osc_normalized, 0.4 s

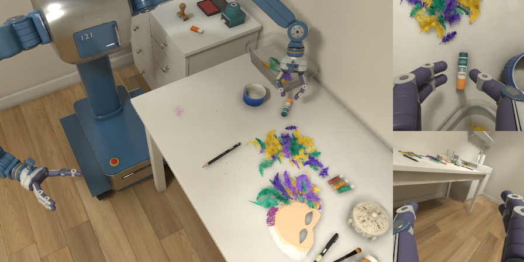R 565 -301 23, 75 65 -6, 64 -71 30, 126, tips 0 -75 146, 12 74 147, -12 74 147. L 630 559 82, 41 -21 -89, -78 -59 -22, 34, tips 0 25 145, 12 -25 146, -12 -25 146. Camera 1190 -192 1022, -50 31 -81, 50 87 2

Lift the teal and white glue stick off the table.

[0.000, 0.000, 0.000, 0.000, 0.000, 0.000, -1.00, 0.000, 0.000, 0.000, 0.000, 0.000, 0.000, 0.000, 0.000, 0.000, 0.068, -0.051, -0.297, -0.011, 0.189, -0.027, 0.42, 0.000, 0.032, 0.008, 0.000, -0.022, 0.007, 0.000, -0.022, 0.007]
